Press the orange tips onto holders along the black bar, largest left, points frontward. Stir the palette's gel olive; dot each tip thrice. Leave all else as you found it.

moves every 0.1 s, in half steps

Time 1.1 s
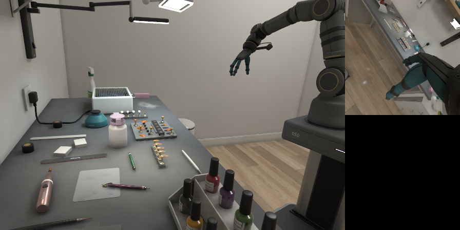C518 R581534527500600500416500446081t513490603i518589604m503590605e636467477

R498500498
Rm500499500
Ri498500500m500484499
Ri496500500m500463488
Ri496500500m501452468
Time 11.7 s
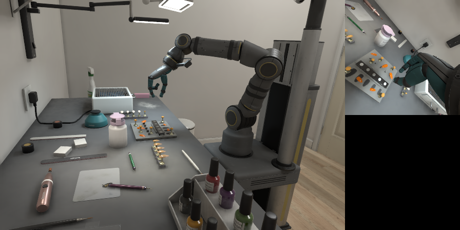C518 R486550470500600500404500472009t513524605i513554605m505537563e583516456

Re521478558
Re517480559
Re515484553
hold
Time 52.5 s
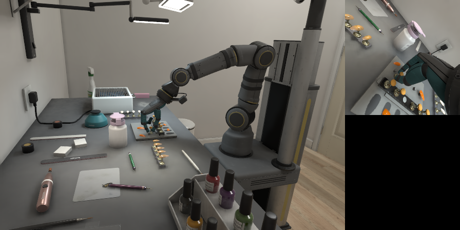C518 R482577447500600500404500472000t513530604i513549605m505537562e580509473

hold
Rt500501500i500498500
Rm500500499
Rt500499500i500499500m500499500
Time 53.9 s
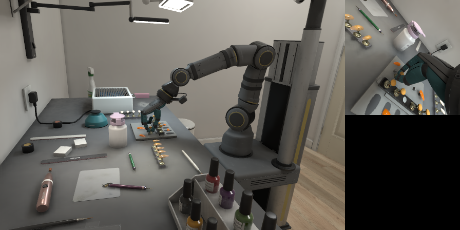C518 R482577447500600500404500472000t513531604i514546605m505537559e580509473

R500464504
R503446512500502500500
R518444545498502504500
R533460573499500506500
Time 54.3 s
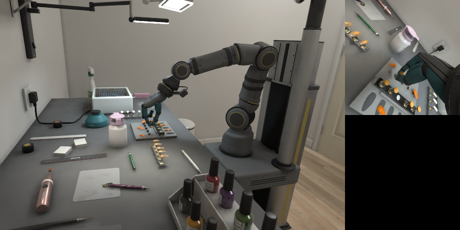C518 R483570449499600500404499472000t513531604i514546605m505537559e583510472

R535496579497500506500
R525526558498500504500
R513540531
R505534514
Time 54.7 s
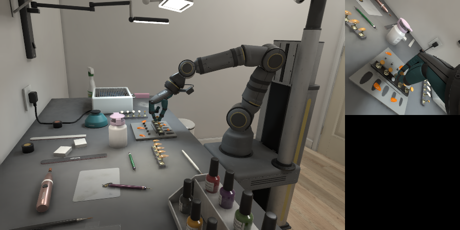C518 R487571459496600499404496472000t513531604i514546605m505537559e590511473

R501522506
R498514502
R498510500
hold
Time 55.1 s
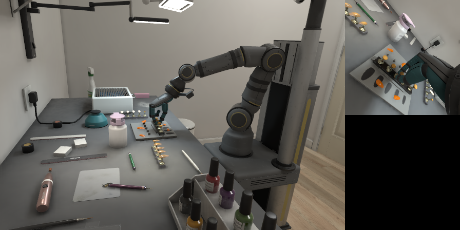C518 R488575460496600499404496472000t513531604i514546605m505537559e590511473

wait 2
Ri500499500
hold
Rt500499500i500501500
Rt500498500i500502500
Rt500497500i500503500
Rt500497500i499503500
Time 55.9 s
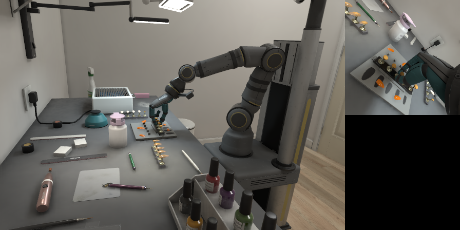C518 R488575460496600499404496472000t512529604i514548605m505537559e590511473

Rt500495500i499506500m500500501
Ri499506500m500500502
Rt500496500
Rm500500502
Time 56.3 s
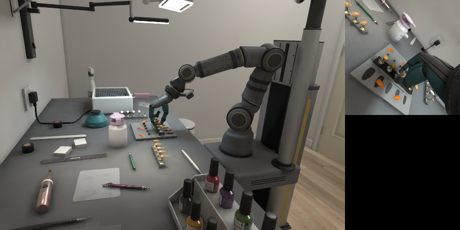C518 R488575460496600499404496472008t512525604i513554605m505537561e590511473

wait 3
R498498502
R498492502
R498482502
R500474500
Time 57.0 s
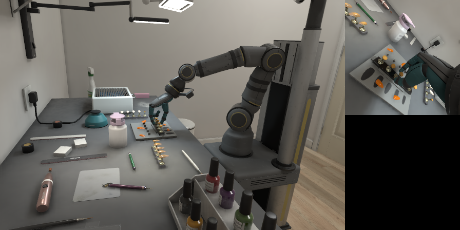C518 R488574460496600499404496472009t512524604i513554605m505537562e590511473

R500466500
R498462500
R498470500
hold
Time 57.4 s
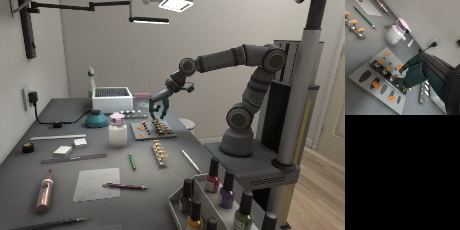C518 R488569460496600499404496472009t512524604i513554605m505537562e591512472

hold
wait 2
Rt500499501i500502501
Rt500492502i499511502
Rt500480502i499523502
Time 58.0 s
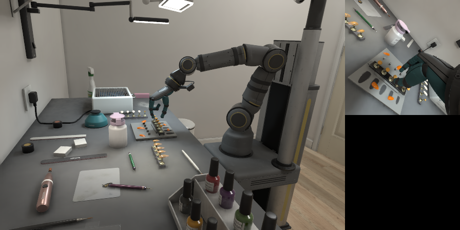C518 R488568460496600499404496472016t512520605i512560606m505537562e591512472

Rt501471499i500528499
Rt501472498i501525497
hold
Rt500491498
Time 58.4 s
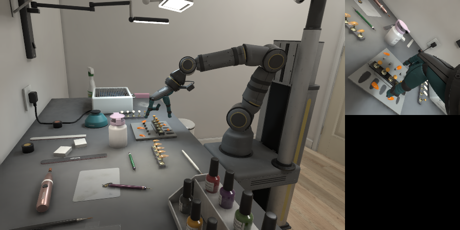C518 R488568460496600499404496472057t513491604i513586605m505537562e591512472

hold
hold
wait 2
R503500508500488500500t500503501i500499500
R506498518500474500500t500509499i500493500e495496514
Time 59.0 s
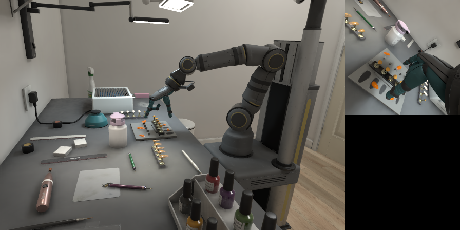C518 R488568461496600499405496470058t513491603i513586605m505537562e591512473

R511498529500452500500t500514495i500488493
R516498539500438500500t500515489i500489491
R518498543500426500500t500512488i500490487
R518496547500422500500t500511491i500491491
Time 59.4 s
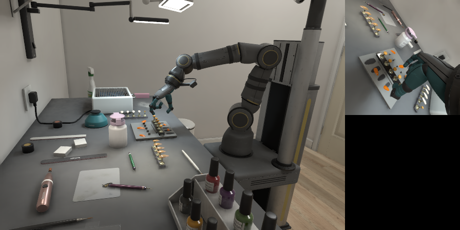C518 R491568466497600498420496440033t513508594i513571595m505537562e589510478

R516496543500426498500t501511495i501490495
R516498539500436498500t501510498i501490498
R510506525500456498500t501510499i501489500
R505514514t501509500i501489500
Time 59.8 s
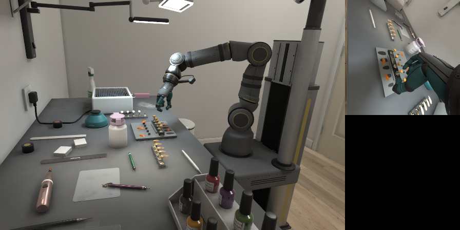C518 R493567472498600497443496418017t514519591i514560592m505537562e582509482

R500520504t501506500i501495500
R500522500t501504500i501496500
R498524500t499496500i500498499
R498524500t499496499i500495499m500500498
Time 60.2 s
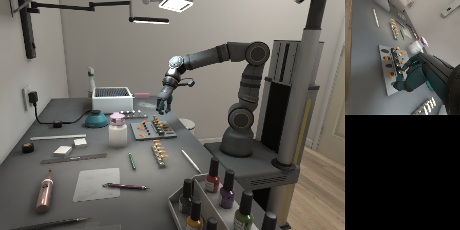C518 R493571472498600497446496416009t514523591i515553591m505537562e580508483

R498524500t500499500i500499500m500500501
R500520500t501503500m500500501
R500514500
R500508500t500500499i500499500
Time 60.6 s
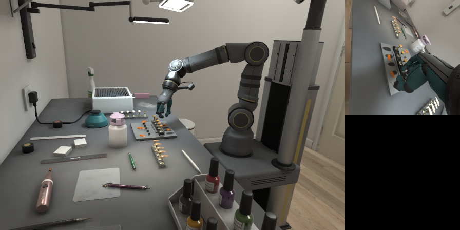C518 R493574472498600497446497416008t515524591i515552592m505537563e580508483

Rt500501499i501497499m500500498
Rt499500500i500500499m499500500
Rt500503499i500498499m500500499
Rt500501501i499502501m500500501
hold
Rt500500501
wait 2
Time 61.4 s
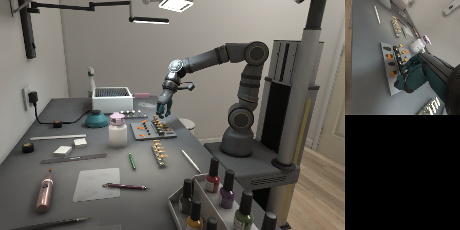C518 R493575472498600497446497416006t515526591i515552592m505537562e579508483

R502510498
R503518494
R507528489
R507532487
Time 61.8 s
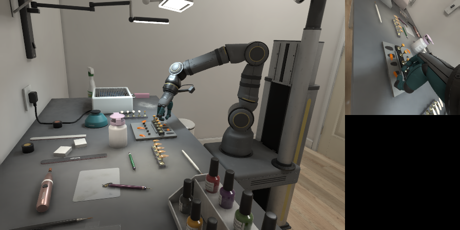C518 R494578471498600497446496416006t515526591i515552592m505537562e579508483

R505528490
R503524494
R500516498
R500512500
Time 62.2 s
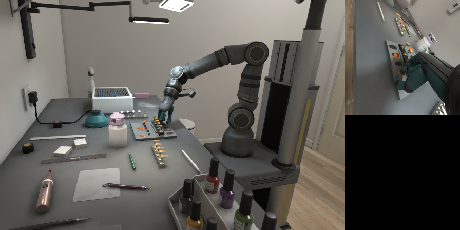C518 R495581470498600497446497416006t515526591i515552592m505537562e579508483

hold
R498504500
R498502500
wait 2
Rt500505500i501495500
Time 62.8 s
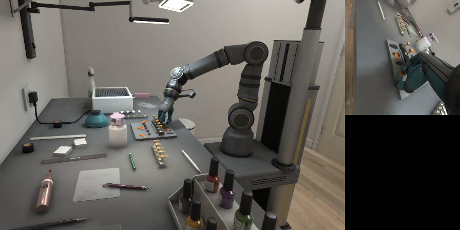C518 R495582470498600497446497416006t515526591i515552592m505537562e579508483

hold
hold
Rt500500499i500499499
Rt500502498i500497498m500500498
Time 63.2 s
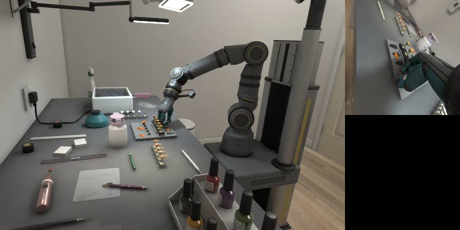C518 R495582470498600497446497416000t515530591i516548592m505537562e579508483

Rm500500497
Rt500502499
Rm500500497
Rm500500497
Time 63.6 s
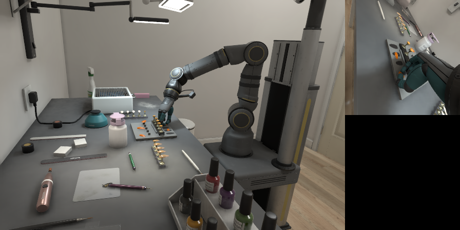C518 R495582470498600497446497416000t515530590i516547591m505537559e579508483

Ri500498500
hold
Rt500502500
hold
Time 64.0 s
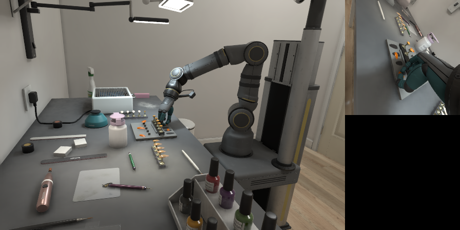C518 R495582470498600497446497416000t515530590i515547591m505537557e579508483

R500500502500498500500
R500498502
R500496502
R498492500
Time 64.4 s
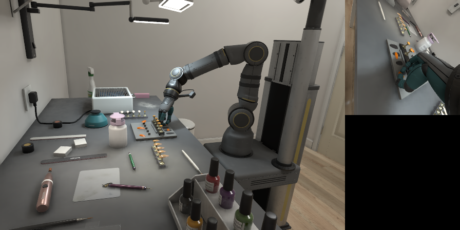C518 R495582470498600497447497415000t514530590i515547592m505537557e579508483

R498490500
R498488500
R500488500
R500484500500502500500
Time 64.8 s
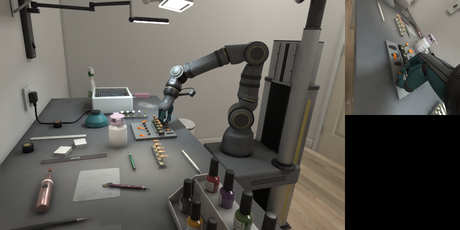C518 R495580470498600497447497415000t514530591i515547592m505537557e579508483

R498474500500504500500
R498466500500508500500
R496468500500512500500
R496478502500518500500
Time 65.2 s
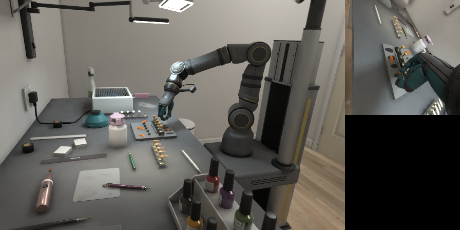C518 R495576470498600497444497417000t514530591i515547592m505537557e582509483

R494488503500520500500
R494492503500522500500
R494496501500522500500
R494496501500524500500
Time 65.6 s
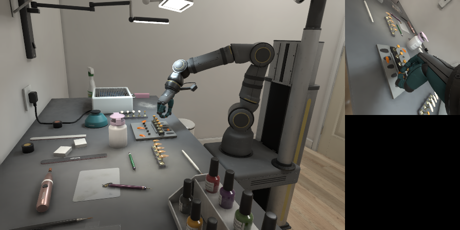C518 R494574471498600497435497424000t514530591i515547592m505537557e585509482

R494496501500524500500
R496496502500524500500
R496498502500524500500e515504485
R496498502500522500500
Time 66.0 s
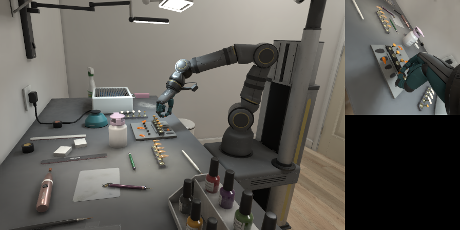C518 R493573471497600498425497434000t514530591i515547592m505537557e587510480

R494498501500522500500
R494498501500522500500
R494500501500524498500
R494500503500524498500
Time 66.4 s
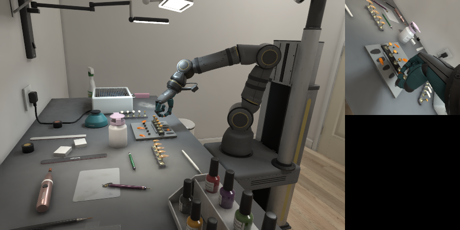C518 R493573471497600498418497443000t514530591i515547592m505537557e589510478

R494498503500524500500
R494498503500522500500
R494498503500522500500
R494500503500522500500
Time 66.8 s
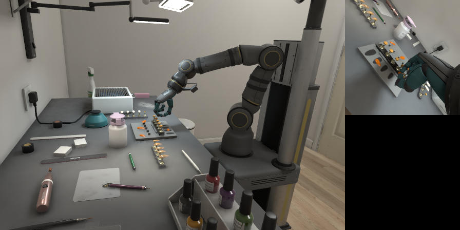C518 R492573471498600498411497455000t514530591i515547592m505537557e591511476

R494498501500524500500
R496500500500524500500
R496500502500524500500
R496500502500522500500
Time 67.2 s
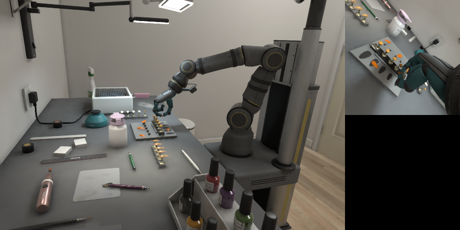C518 R491573471497600498406497466000t514530591i515547592m505537557e592511474

R494498503500522500500
R494498501500522498500
R494498501500524498500
R494500501500524500500
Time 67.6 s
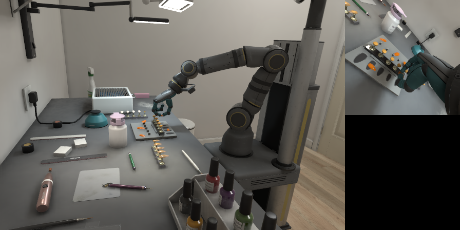C518 R491573471498600499402498480000t514530591i515547592m505537557e593512471

R494500503500524500500
R494500503500522500500
R494500503500522500500
R494498503500522500500
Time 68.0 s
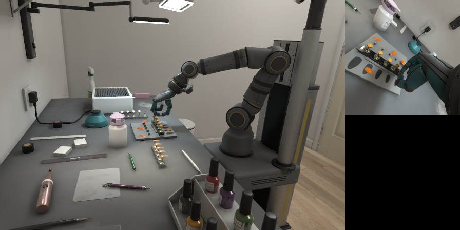C518 R490573472498600499400498493000t514530591i515547592m505537557e593513468

R494500501500522500500
R494500503500524498500
R494500503500524498500
R494498503500524500500
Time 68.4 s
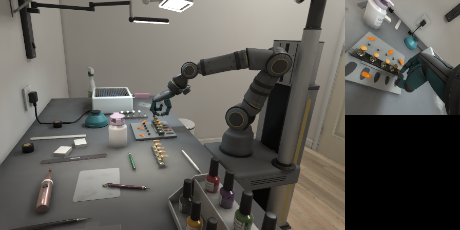C518 R489573472498600499400498506000t514530591i515547592m505537557e593514464

R494498501500522500500
R494498501500522500500
R494500503500522500500e495512466
R496500502500524500500
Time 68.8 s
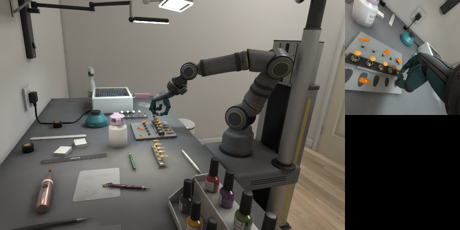C518 R488572472498600499402498519000t514530591i515547592m505537557e592516460

R496500502500524500500
R496498500500524498500
R494498503500522498500
R494498503500522500500
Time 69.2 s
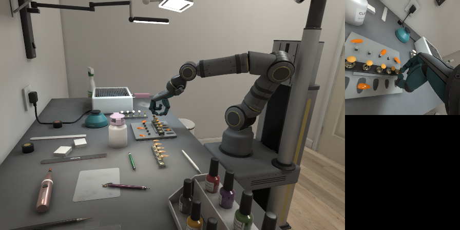C518 R488572472498600500405498532000t514530591i515547592m505537557e591518455

R494500503500522500500
R494500503500524500500
R494500503500524500500
R494500503500524500500
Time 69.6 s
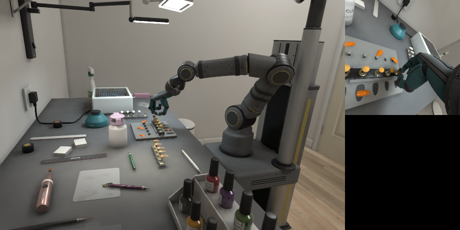C518 R487572473498600500410498544000t514530591i515547592m505537557e590520450

R494500503500522498500
R494498503500522498500
R494498501500522498500
R496500500500522500500
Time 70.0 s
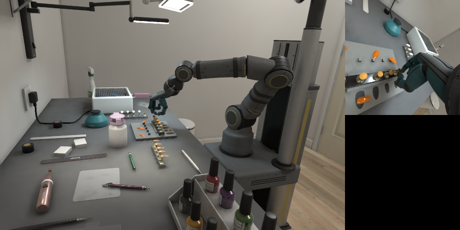C518 R487572473499600500416499555000t514530591i515547592m505537557e587522446

R496500500500516500500
hold
hold
hold
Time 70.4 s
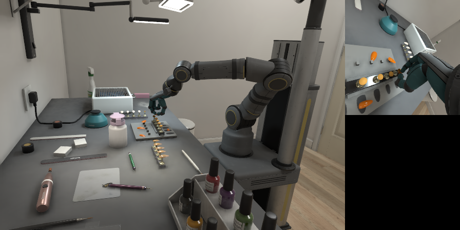C518 R486572473499600500421499561000t514530591i515547592m505537557e586523444

R498500502500508500500
R496500502500514500500
R494500503500520500500
R494498503500522500500
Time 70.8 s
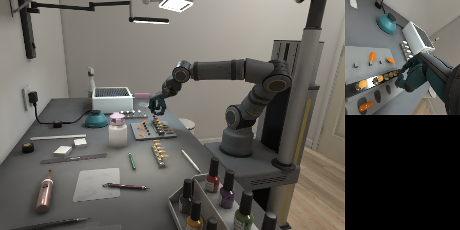C518 R486572473499600500423499564000t514530591i515547592m505537557e585524443

R494498503500524500500
R494498503500524500500
R494500503500524500500
R494500503500522498500
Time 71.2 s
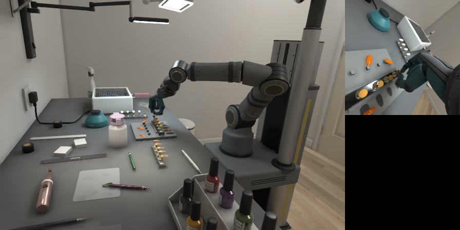C518 R485572473499600500434499575000t514530591i515547592m505537557e582527439

R494500503500522498500
R494500503500522498500
R494498503500522500500
R496500502500524500500
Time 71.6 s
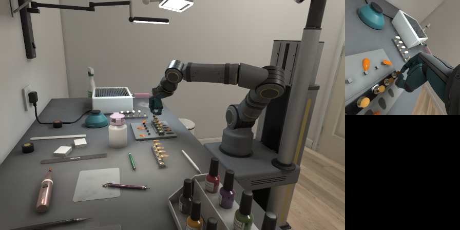C518 R484572473500600500444500583000t514530591i515547592m505537557e578529437

R494498503500524500500
R494500503500524500500
R494498503500522500500
R494498503500522500500
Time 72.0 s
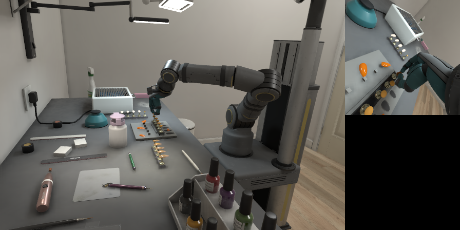C518 R484572474499600501455499589000t514530591i515547592m505537557e575531435

R496498502500522498500
R496500502500522498500t501503499
R496500502500522500500
R494500503500518500500e479516490
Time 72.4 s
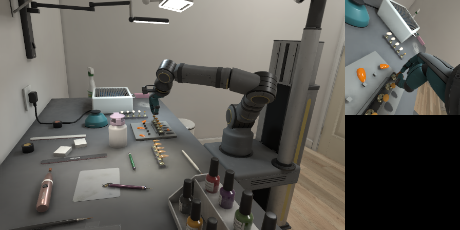C518 R483572474500600501467499594000t515530591i515547592m505537557e571533433

hold
hold
hold
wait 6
R500504502
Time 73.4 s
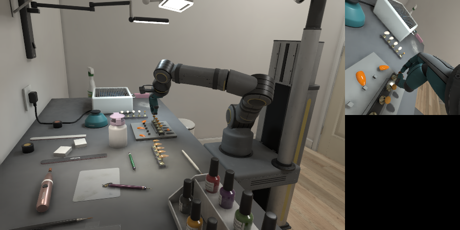C518 R483572474500600501471499596000t515530591i515547592m505537557e569534432

R500506502498502500500
R500508502
R500508500
R498506500500500500500
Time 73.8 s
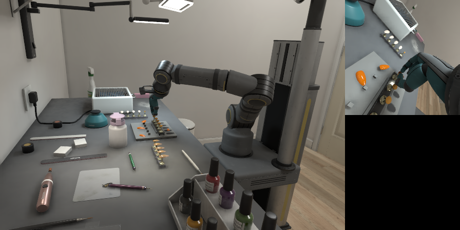C518 R483573474500600500472500596000t515530591i515547592m505537557e569535432

R498504500
R498502502
hold
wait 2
Rt500501499
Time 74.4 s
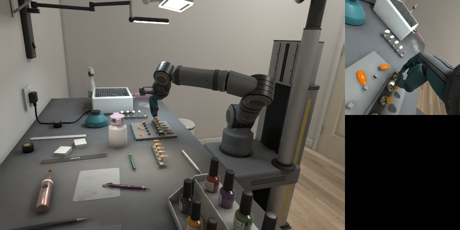C518 R483573474500600500472500596000t515530591i515547592m505537557e569535432

Rt500501500i500499500
Rt500499500i500501500
Rt500498500i500502500
Rt500497500i500503500
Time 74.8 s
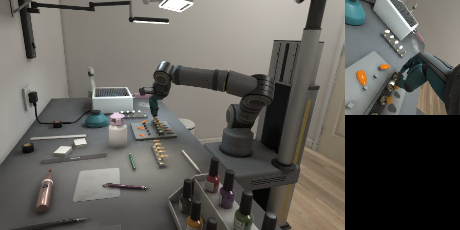C518 R483573474500600500472500596000t515529591i515548592m505537557e569535432

Ri499504500m500500502
Rm500500504
hold
Ri500501500m500500502
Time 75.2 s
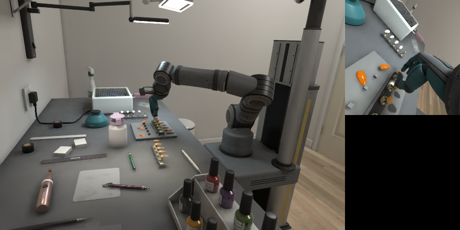C518 R483573474500600500472500596005t515527591i515552592m505536561e569535432

Rm500500502
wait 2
R500496500t500497500i500502500
R500492500i500503500
R500484500
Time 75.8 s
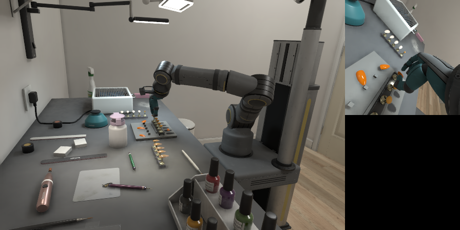C518 R483573474500600500472500596008t515525591i515554592m505536562e569535432

R498480502500498500500
R490486499500484500500t500499500
R482500498502466500500
R471512493502446502500
